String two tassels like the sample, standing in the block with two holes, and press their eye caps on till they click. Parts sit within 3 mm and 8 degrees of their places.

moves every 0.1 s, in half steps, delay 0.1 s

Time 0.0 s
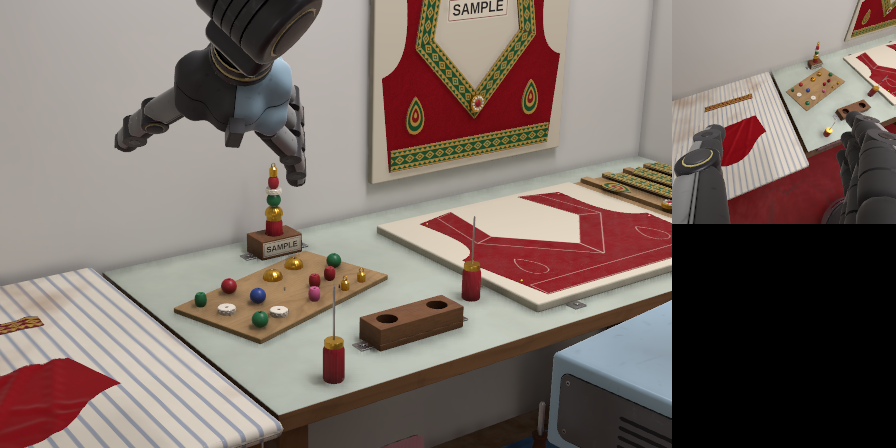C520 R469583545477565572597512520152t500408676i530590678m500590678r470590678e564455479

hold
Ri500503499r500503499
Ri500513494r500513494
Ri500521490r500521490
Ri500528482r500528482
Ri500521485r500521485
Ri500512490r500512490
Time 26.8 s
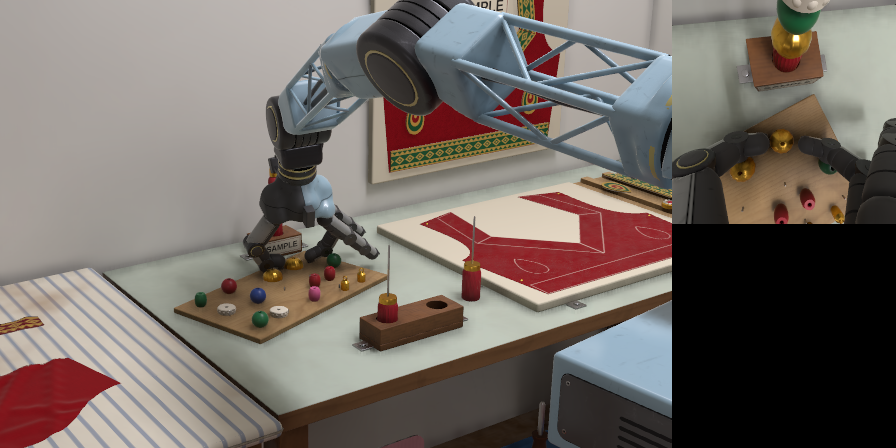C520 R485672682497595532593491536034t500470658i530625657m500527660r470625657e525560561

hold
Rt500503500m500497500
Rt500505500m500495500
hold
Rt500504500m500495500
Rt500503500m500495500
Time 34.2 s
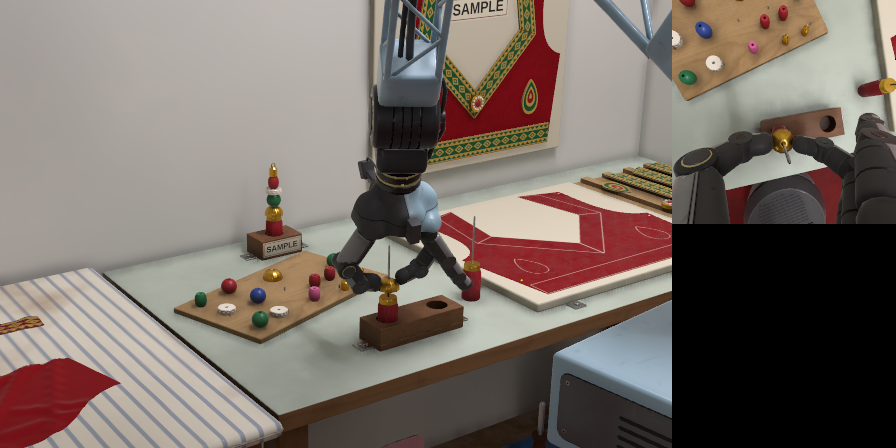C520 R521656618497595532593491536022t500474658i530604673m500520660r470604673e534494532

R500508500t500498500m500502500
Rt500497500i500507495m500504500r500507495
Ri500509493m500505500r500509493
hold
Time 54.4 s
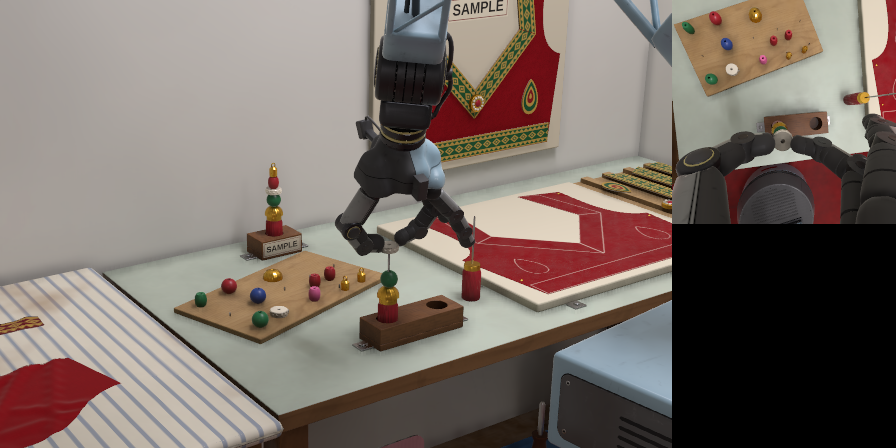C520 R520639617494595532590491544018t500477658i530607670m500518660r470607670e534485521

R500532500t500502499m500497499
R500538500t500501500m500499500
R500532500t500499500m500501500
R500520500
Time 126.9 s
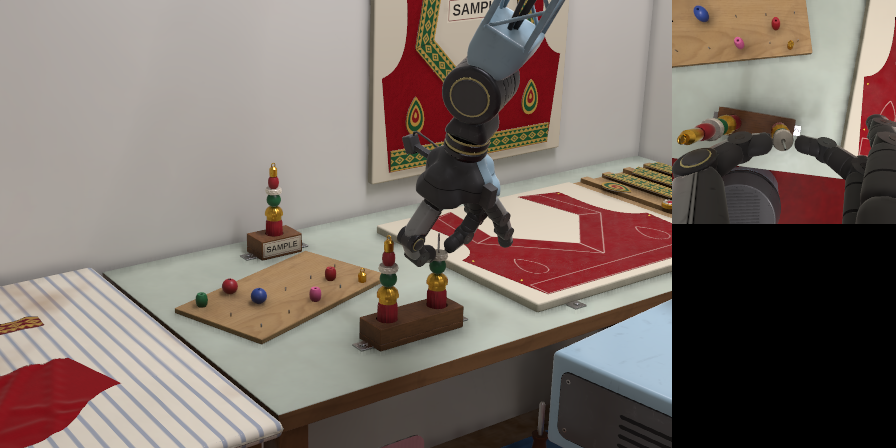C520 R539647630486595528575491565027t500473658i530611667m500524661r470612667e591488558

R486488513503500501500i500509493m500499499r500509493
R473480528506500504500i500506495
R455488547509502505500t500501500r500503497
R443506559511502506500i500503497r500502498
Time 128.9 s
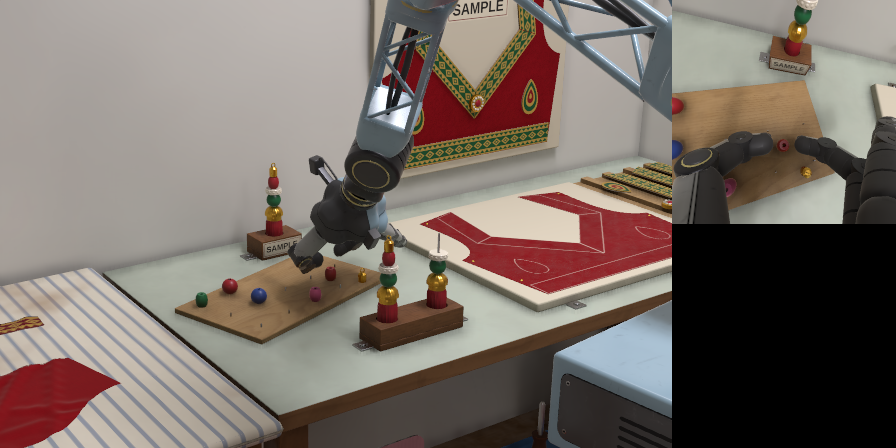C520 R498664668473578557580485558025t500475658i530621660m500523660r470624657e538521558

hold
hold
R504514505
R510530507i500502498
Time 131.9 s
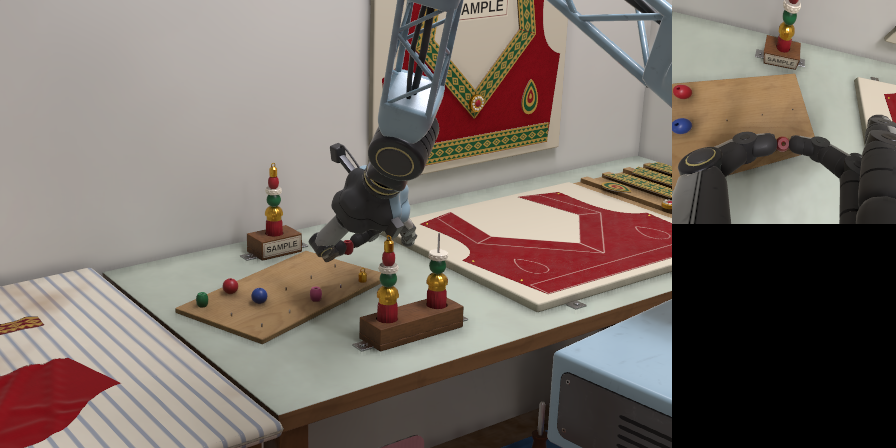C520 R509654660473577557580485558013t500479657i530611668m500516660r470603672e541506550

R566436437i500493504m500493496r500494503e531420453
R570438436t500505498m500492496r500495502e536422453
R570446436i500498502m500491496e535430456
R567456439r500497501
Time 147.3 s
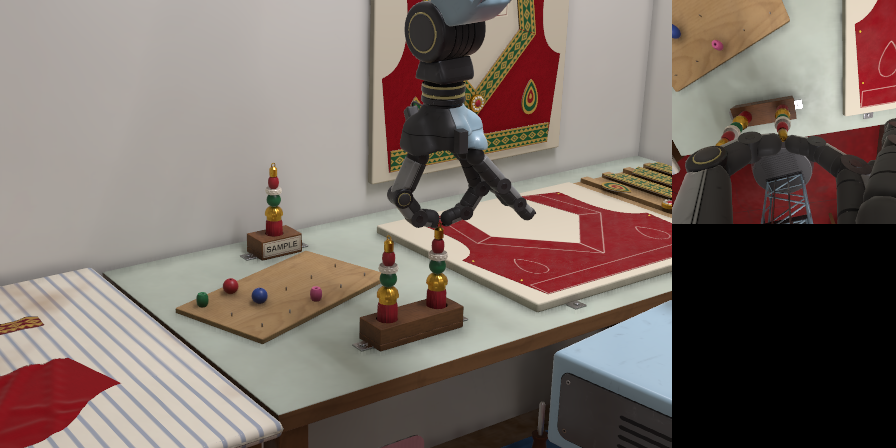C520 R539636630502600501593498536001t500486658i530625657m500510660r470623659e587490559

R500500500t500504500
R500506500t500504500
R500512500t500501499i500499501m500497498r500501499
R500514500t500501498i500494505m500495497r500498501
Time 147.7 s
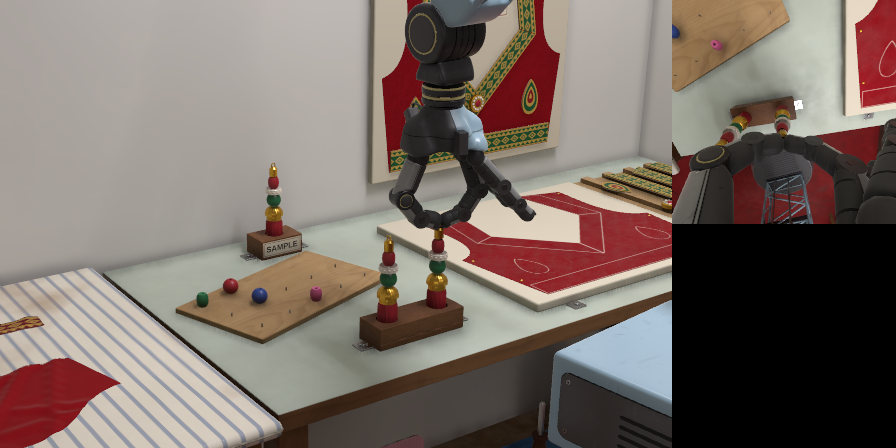C520 R539637630501600501593498536000t500489658i530625657m500508660r470623658e586490559

R500516500t500506496i500493506m500487493r500497503
R502516499t500512493i500493506m500479487r500495504
R502516499t500515492i500492506m500475484r500494504
R501518497i500492506r500493506
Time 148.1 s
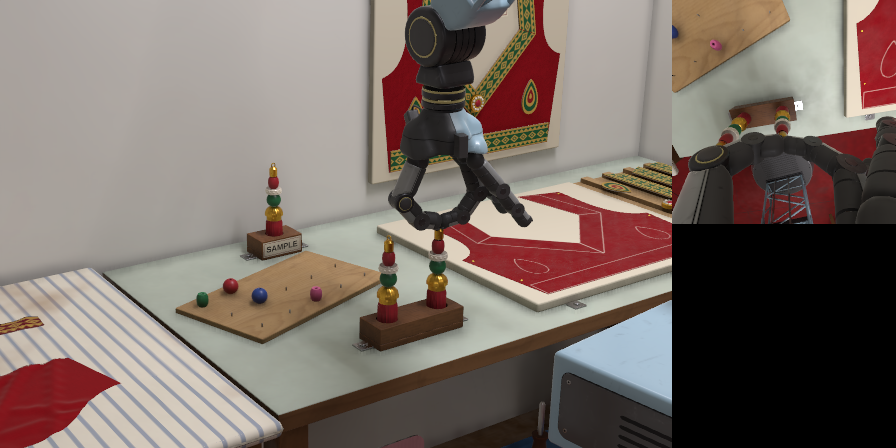C520 R539638630501600501593498536000t500489656i530618662m500507658r470618663e586491559

R500518500i500492506r500492506
R501520497i500492505r500492505
R502520499i500492505r500492505
Ri500492505
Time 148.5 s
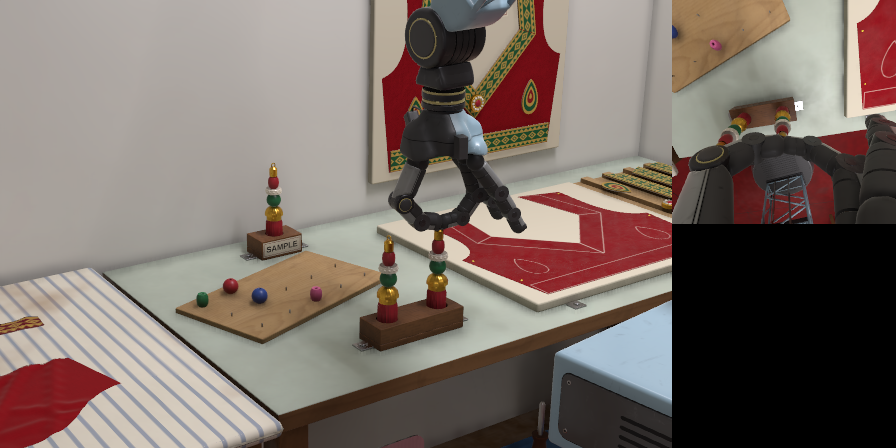C520 R539638630501600501593498536000t500490655i530608669m500506657r470608670e586491559

R502522499i500492504r500493504
hold
Ri500496502r500495503
Ri500495502r500496502
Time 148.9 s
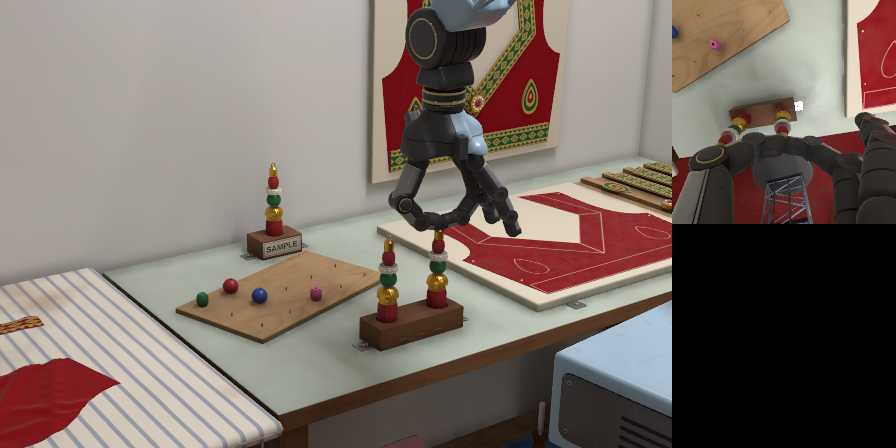C520 R539638630501600501593499536000t500490655i530599674m500506657r470601674e586491560

Ri500495502
hold
Rr500499500
R499502503500500500500r500499500
R500504500r500498500
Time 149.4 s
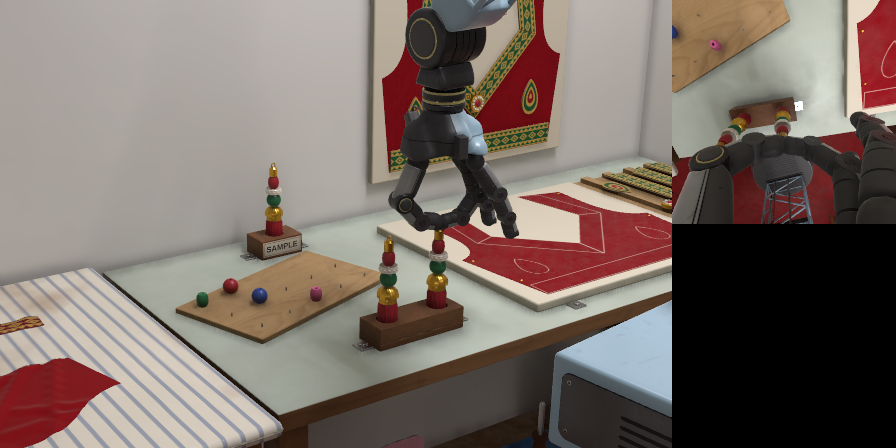C520 R539638630501600501593499536000t500490655i530595676m500506657r470597675e586491559

R501506497499500498500t500514492m500477485
R502502495t500509495i500508496m500484490r500506497
R500496500t500499500i500517491m500499498r500520489
R500490500t500492502i500525484m500510502r500521487
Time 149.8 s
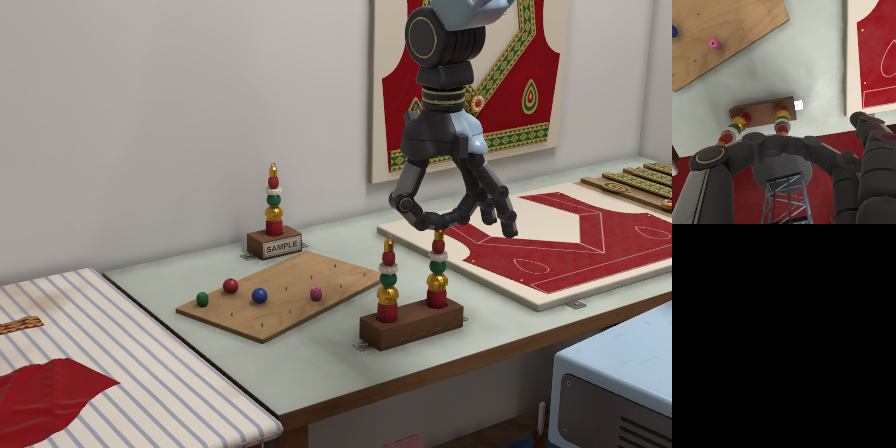C520 R539638630502600501593498536000t500489656i530596676m500506658r470596675e586491559

R500484500t500491502i500517489m500511502r500519487
Ri500514490r500514489
R500496500i500508494
Rt500498500i500506495m500502500
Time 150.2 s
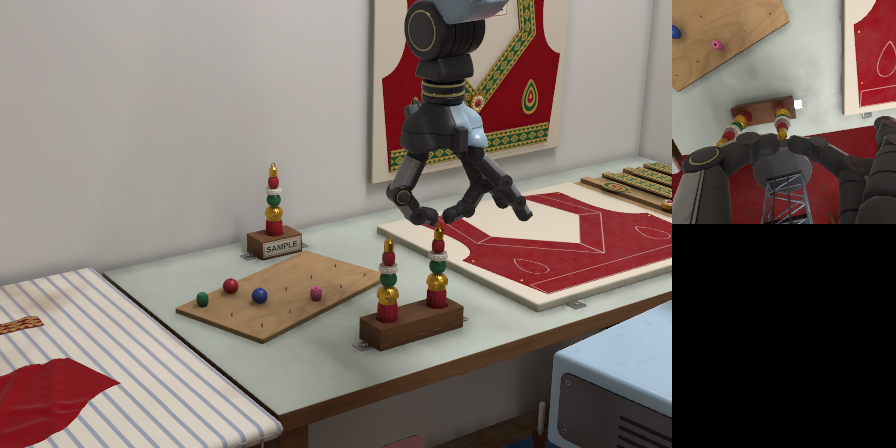C520 R539635630502600501593498536010t500482658i530619662m500515660r470620661e586489558

hold
R501496497
R502480495t500496500m500504500
R505460487t500493500m500507500
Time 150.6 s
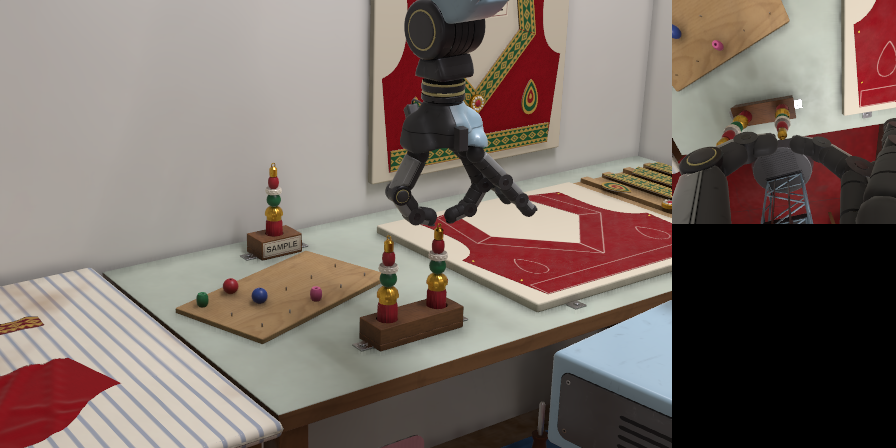C520 R539635630502600501593498536013t500480658i530624657m500517660r470625657e586489558

R508436479t500490500m500510500
R511422471t500489501m500511500e522448453
R513420466t500492500e525448449
R515430465t500495501e523452450
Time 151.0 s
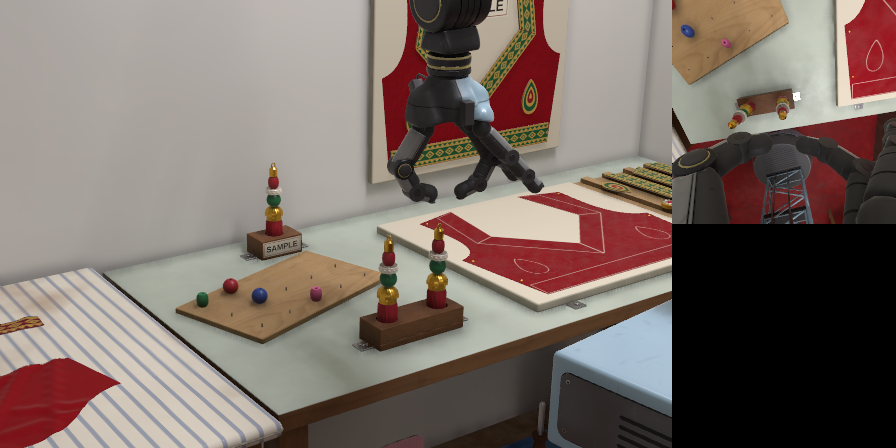C520 R541623626502600501593498536030t500472658i530625657m500526660r470625657e589481550

R511448466t500498500
R510466474
R506486484
hold
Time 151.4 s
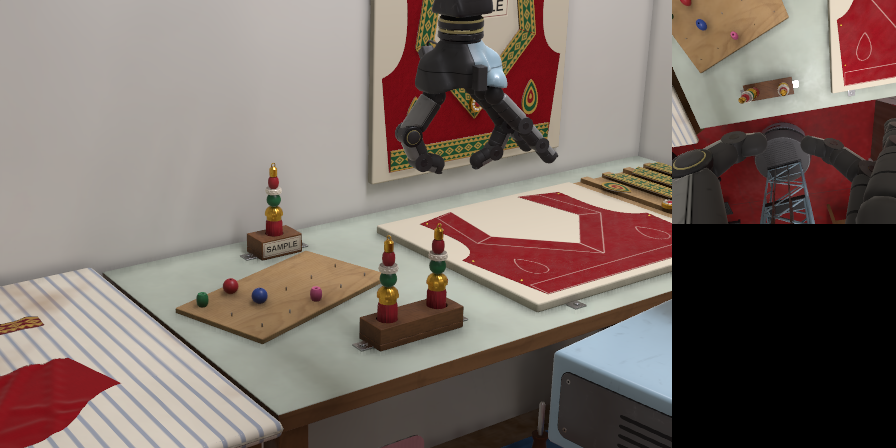C520 R543612619502600501593498536040t500467658i530625657m500531660r470625657e592472541

R500500500
hold
hold
hold
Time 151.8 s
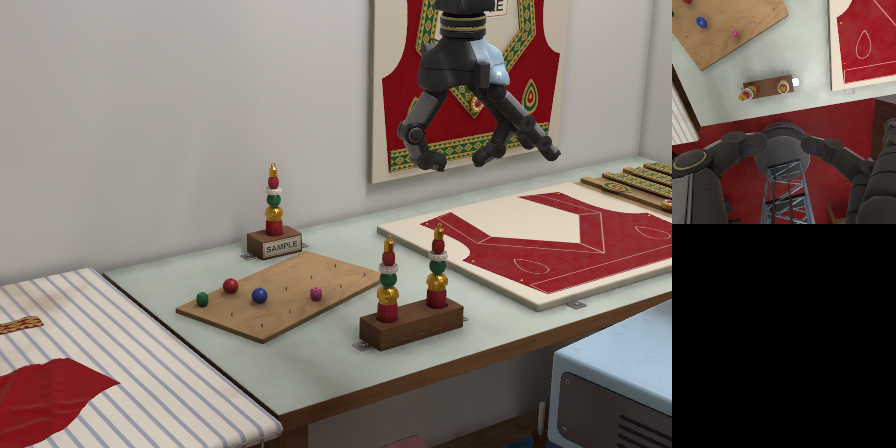C520 R543611618502600501593498536040t500467658i530625657m500531660r470625657e593472541

hold
hold
hold
hold
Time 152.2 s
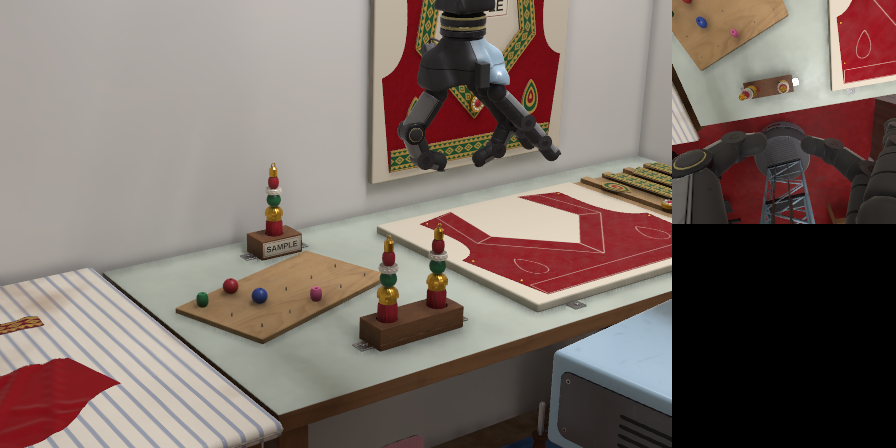C520 R543611618502600501593498536040t500467658i530625657m500531660r470625657e593472541

hold
hold
hold
hold
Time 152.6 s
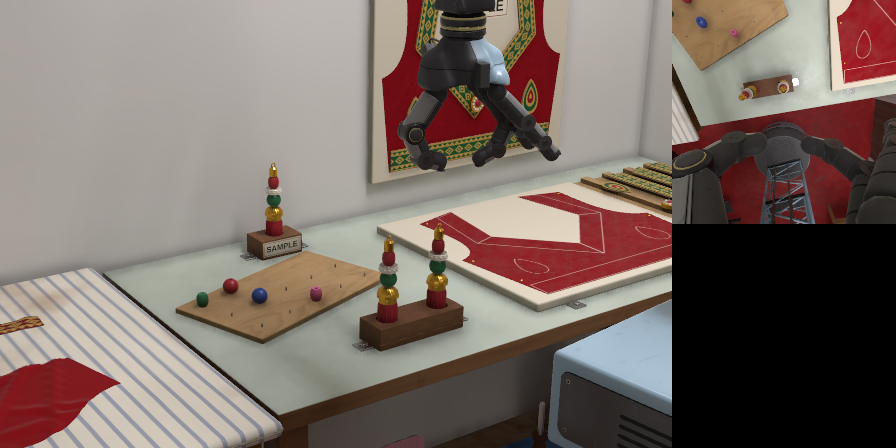C520 R543611618502600501593498536040t500467658i530625657m500531660r470625657e593472541

done
